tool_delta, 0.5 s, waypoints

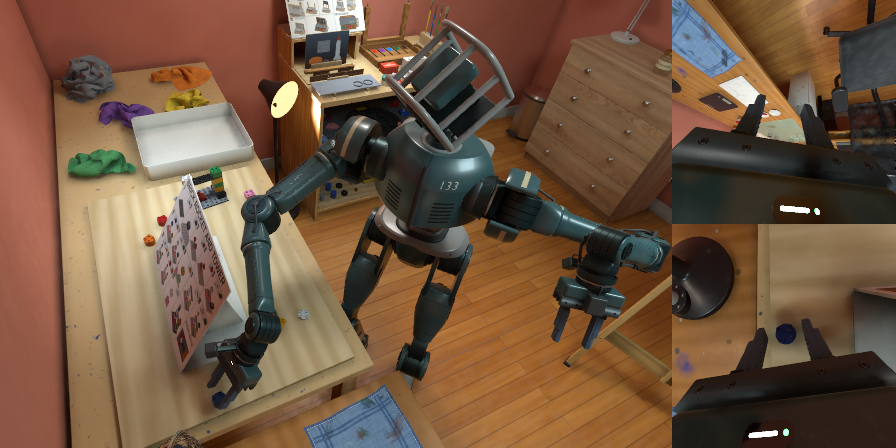R -195 980 418, -48 81 -35, -58 0 81, 49. L 542 754 458, -11 88 -46, 97 0 -23, 50. Base. Camera 1037, 5 71 71, 100 -7 0

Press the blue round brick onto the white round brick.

R486500519500500500492 L500500500 B500500500
